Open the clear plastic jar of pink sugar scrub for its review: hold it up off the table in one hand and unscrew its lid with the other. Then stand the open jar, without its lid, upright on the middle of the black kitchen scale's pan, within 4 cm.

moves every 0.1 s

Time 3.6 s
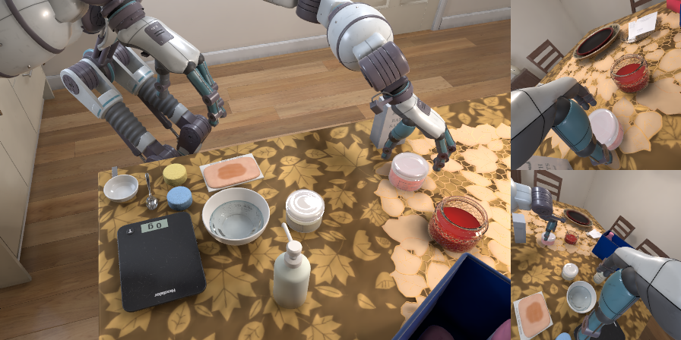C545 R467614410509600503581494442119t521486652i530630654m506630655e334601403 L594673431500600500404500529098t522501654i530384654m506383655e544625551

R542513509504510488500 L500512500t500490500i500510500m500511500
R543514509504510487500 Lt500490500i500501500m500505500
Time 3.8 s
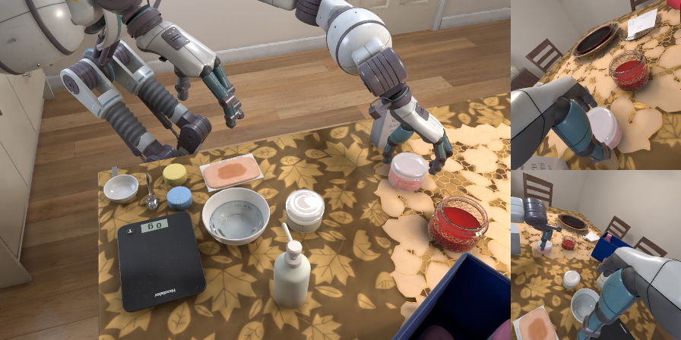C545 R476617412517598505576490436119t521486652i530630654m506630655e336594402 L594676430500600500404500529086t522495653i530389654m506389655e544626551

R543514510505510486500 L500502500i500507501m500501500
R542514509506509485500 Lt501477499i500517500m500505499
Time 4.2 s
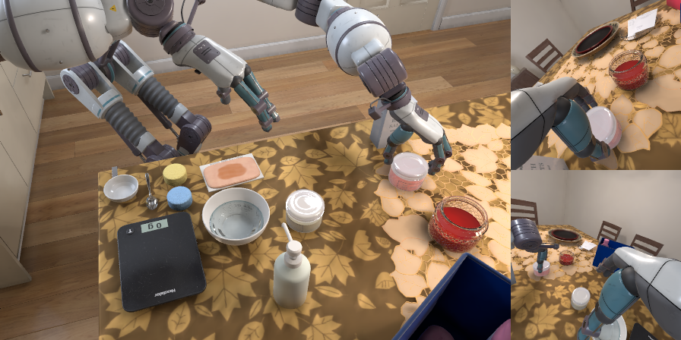C545 R495622416537593508563481425119t521486652i530630654m506630654e346580401 L594676430500600500404500529082t522493653i530391655m506391654e544626551

R540514508506510486500 Lt502460494i499530497m500514498
R539514508506509486500
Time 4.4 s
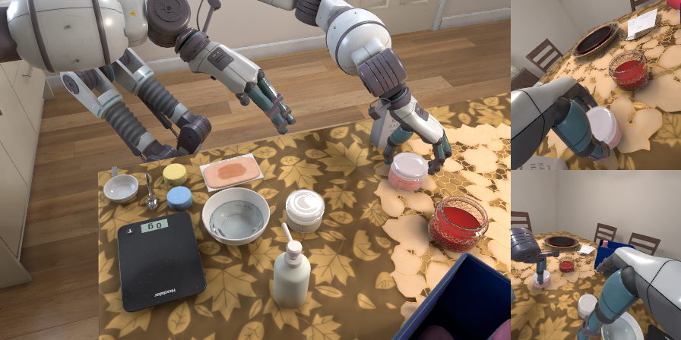C545 R504625417546588509555479420119t521486652i530630654m506630654e353575400 L594676430500600500404500529081t521493653i530391655m506391654e544626551

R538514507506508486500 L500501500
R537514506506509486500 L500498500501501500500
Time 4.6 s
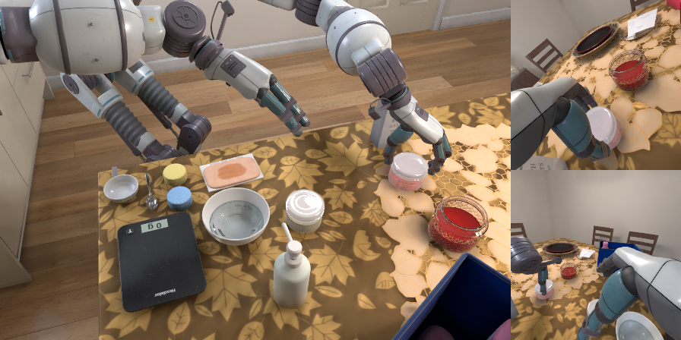C545 R512628419555583509548477416119t521486652i530630654m506630654e361572399 L594676430500600500404500529081t521493653i530391655m505392654e544626551

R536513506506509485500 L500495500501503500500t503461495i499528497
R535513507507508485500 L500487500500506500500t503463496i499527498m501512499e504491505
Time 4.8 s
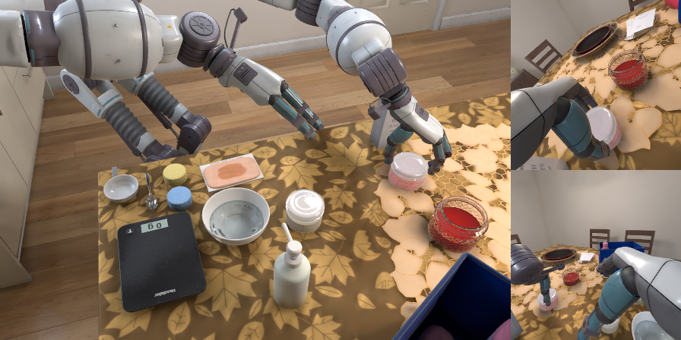C545 R521630420564576509540476412119t521486652i530630654m506630654e370572398 L594675430500600501405500531081t521493653i530391655m505392654e544626551

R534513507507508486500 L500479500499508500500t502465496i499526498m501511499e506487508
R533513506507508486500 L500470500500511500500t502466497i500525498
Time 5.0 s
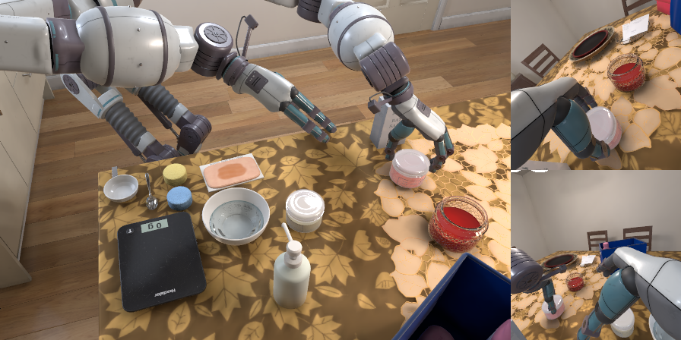C545 R528633421572569509533478408119t521486652i530630654m506630654e379573396 L594671430500600500407500536081t521493653i530391655m506392654e545623553

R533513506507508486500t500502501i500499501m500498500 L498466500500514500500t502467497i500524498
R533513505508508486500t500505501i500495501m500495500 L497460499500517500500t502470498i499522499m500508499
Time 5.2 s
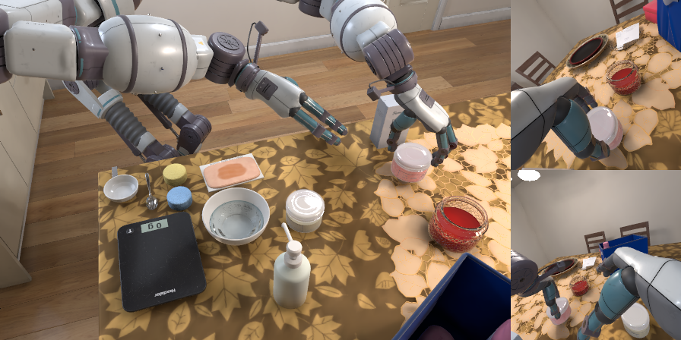C545 R536635422579561508525479405119t521487652i530629654m506630654e389575396 L594664430500600500411500546081t521493653i531391655m506393655e546620555

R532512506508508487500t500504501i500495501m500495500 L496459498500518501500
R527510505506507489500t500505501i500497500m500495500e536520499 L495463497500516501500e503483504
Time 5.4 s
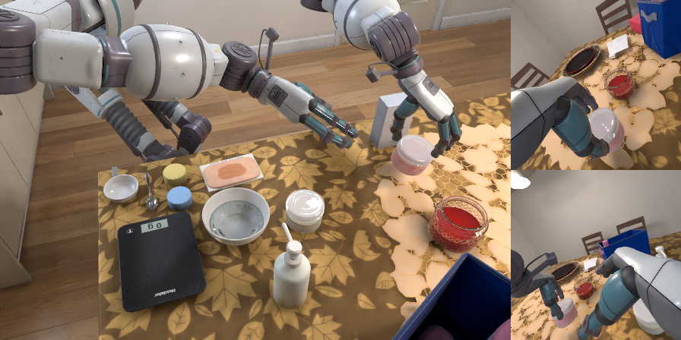C545 R543637424585553506518483403113t522491653i530622656m506626654e398578395 L593656430500600500418500557054t522476653i530406654m505398654e547617557

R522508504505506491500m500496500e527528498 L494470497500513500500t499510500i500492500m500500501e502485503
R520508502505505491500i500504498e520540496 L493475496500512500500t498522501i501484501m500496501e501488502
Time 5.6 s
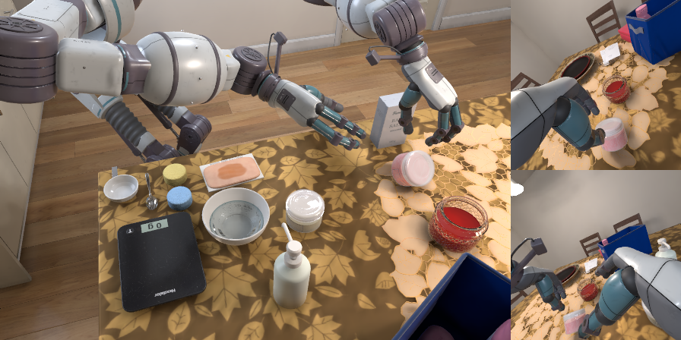C545 R548639425588547504512486402108t522493653i530619657m506623654e404584395 L592649429501600500424500565044t523469652i529409654m506399654e548614557

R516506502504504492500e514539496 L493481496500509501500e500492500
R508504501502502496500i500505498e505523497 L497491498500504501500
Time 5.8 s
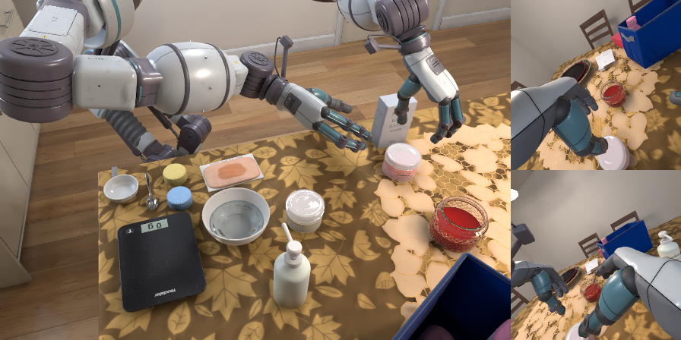C545 R552640425591542503509488401106t522494654i529618657m506622654e408592394 L590644428500600500429500571069t521486653i530397655m505396655e548612557

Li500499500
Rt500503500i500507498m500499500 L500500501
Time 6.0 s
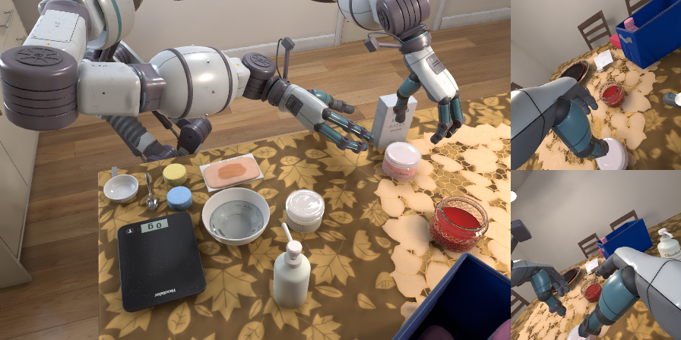C545 R552640425591541503508489401106t522494654i529618657m506622654e408594394 L590644428500600500430500571072t521488653i530396655m505396655e548612557

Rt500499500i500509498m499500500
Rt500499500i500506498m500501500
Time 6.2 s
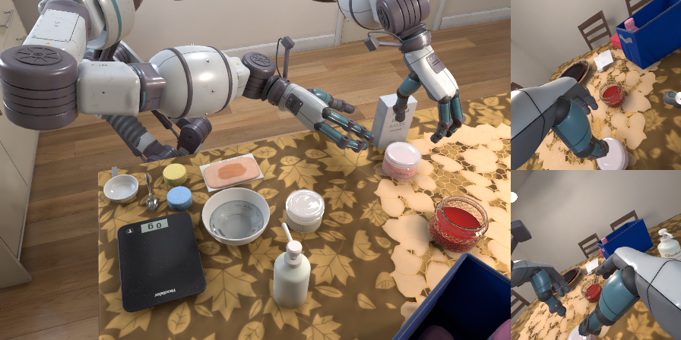C545 R552640425591541503508489401106t522495654i529622656m506622654e408594394 L590644429500600500430500571072t521488653i530396655m505396655e548612557

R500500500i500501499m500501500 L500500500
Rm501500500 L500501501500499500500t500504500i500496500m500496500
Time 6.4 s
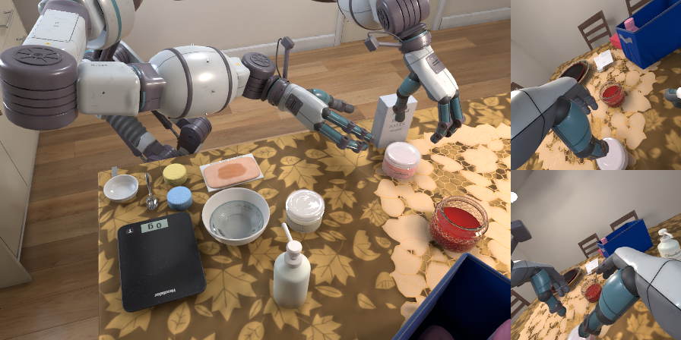C545 R552640425591541503508489401109t521493654i529624655m506623654e408594394 L590644428500600500430500571072t521488653i530396655m505396655e548612557

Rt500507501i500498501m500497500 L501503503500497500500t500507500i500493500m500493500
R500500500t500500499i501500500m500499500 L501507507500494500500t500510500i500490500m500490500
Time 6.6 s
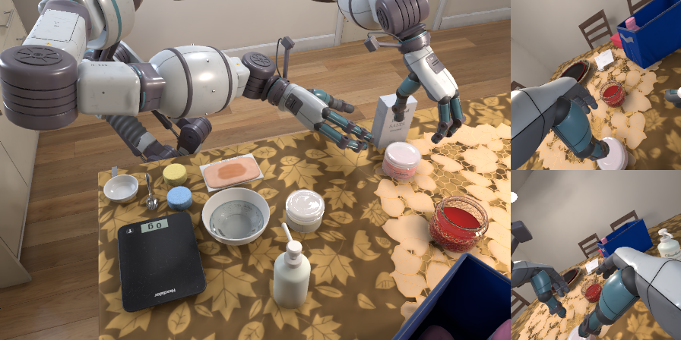C545 R552640425591541503508489401107t522495654i529623655m506622654e408594394 L590644429500600500429500570079t521492653i530392655m505392655e548612557

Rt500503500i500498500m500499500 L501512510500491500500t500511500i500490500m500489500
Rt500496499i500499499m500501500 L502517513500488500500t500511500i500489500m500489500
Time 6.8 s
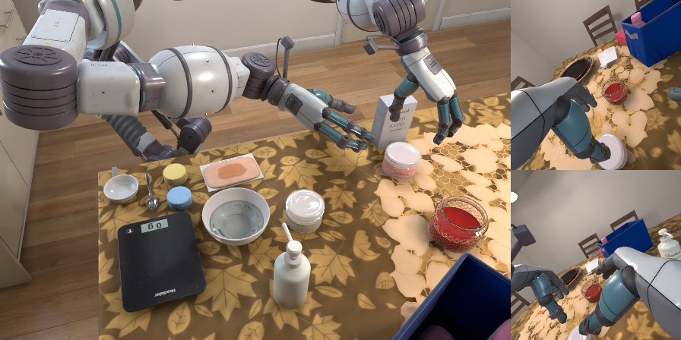C545 R552640425591541503508489401105t522496653i530622655m506621654e408594394 L590647431500600500424500565093t521498653i530385655m505385655e549613559

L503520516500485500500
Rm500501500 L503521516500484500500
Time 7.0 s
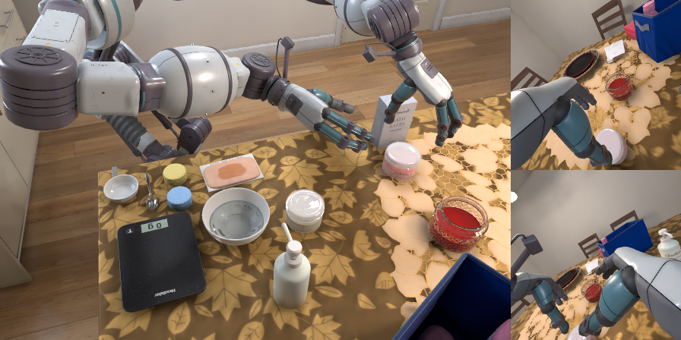C545 R552640425591541503508489401106t522495653i530621655m506622654e408594394 L591651434500600500418500557106t521505653i530379655m505379655e550616561

Rt500499500i500501500 L502523515500483500500
L502523513501485500500e501506503
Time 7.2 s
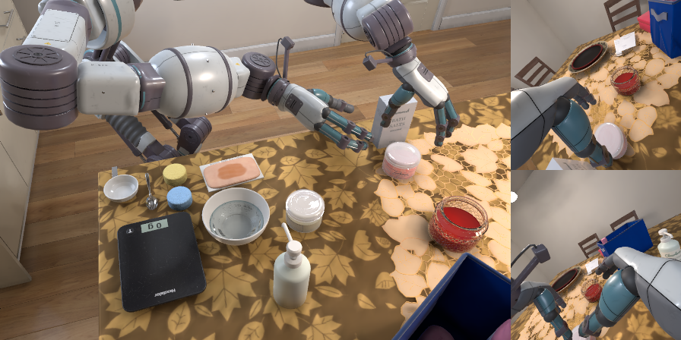C545 R552640425591541503508489401108t521494653i530622655m506622654e408594394 L591655438500600499411500546108t521506653i530378655m505378655e550618563

L502520509501487500500
L501513505500491500500
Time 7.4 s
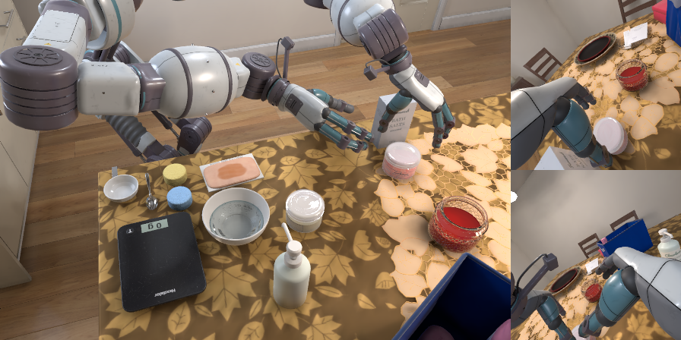C545 R552640425591541503508489401108t521493653i530622655m506622654e408594394 L592660440500600500407500537108t521506653i530378655m505378655e550619563

L499509502500495500500
L500504501501497500500
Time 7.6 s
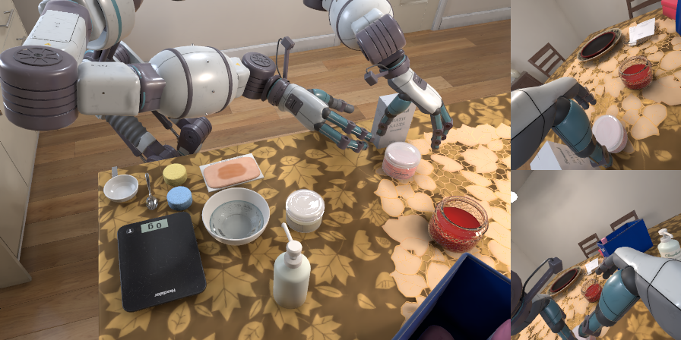C545 R552640425591541503508489401108t521493653i530622655m506622654e408594394 L592662440500600499406500533108t521506653i530378655m505378655e550621563

hold
hold
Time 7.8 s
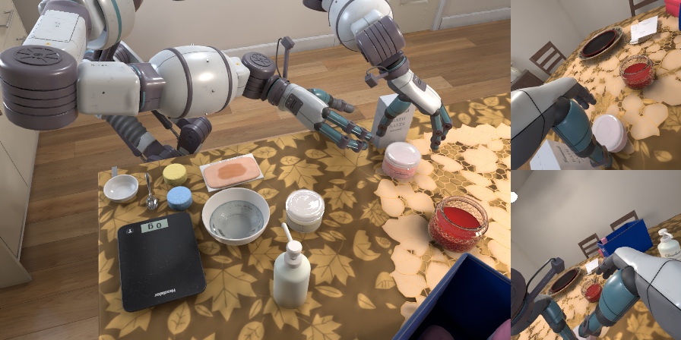C545 R552640425591541503508489401108t521493653i530622655m506622654e408594394 L592662440500600500405500531108t521506653i530378655m505378655e550620562

hold
L500503500
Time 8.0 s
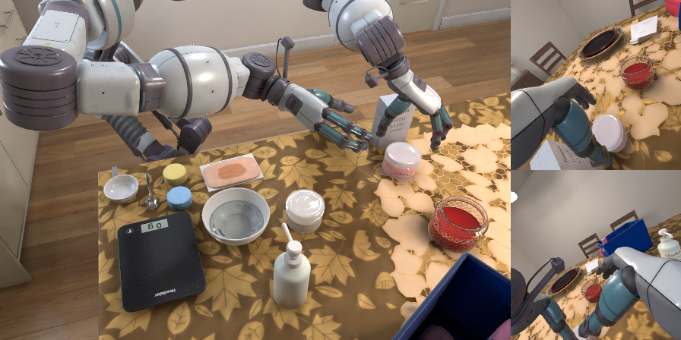C545 R552640425591541503508489401108t521493653i530622655m506622654e408594394 L592663440500600500405500532108t521506653i530378655m505378655e550620562

L500508500
L501515500
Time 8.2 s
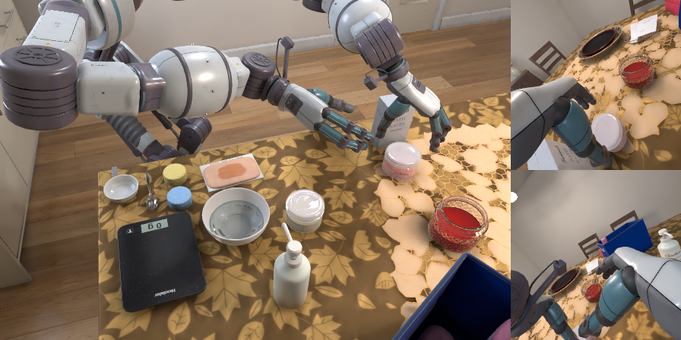C545 R552640425591541503508489401108t521493653i530622655m506622654e408594394 L592665440500600500405499532108t521506653i530378655m505378655e550621562

L501521500t501497500i500501500m500501500
L501524500t501494500i500504500m500505500
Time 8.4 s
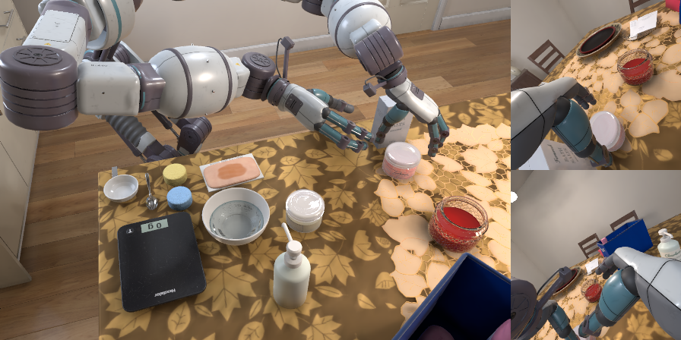C545 R552640425591541503508489401108t521493653i530622655m506622654e408594394 L592670440500600501405499532105t521504653i530379655m505379655e549624562

L500523500t500491500i500508500m500508500
L500518501t500490500i500510500m500510500
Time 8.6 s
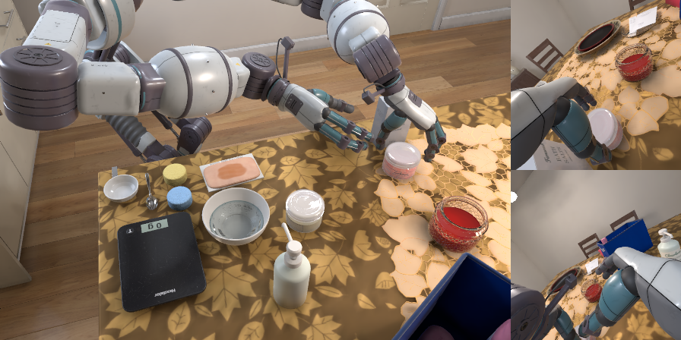C545 R552640425591541503508489401108t521493653i530622655m506622654e408594394 L592674441499600501405499532093t522498653i530384655m505385655e549627562

L500511500t500489500i500510500m500511500e499504502
L501504500t500494500i500510500m500505500e500499502
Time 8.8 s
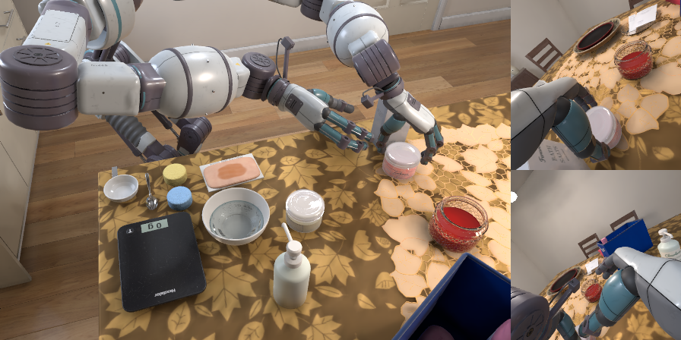C545 R552640425591541503508489401108t521493653i530622655m506622654e408594394 L592676440500600500405499532084t521494653i530389655m505390655e549628563

Lt500499500i500499500m501500500
Lt501484500i500507500m501504499
Lt501469498i499517500m500509499
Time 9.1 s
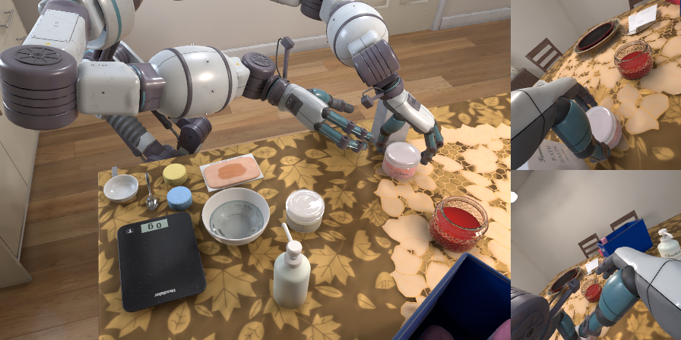C545 R552640425591541503508489401108t521493653i530622655m506622654e408594394 L592676441500600500405499532083t522493653i530389655m506390654e549627563

L500501500t502459495i499526499m500514499
hold
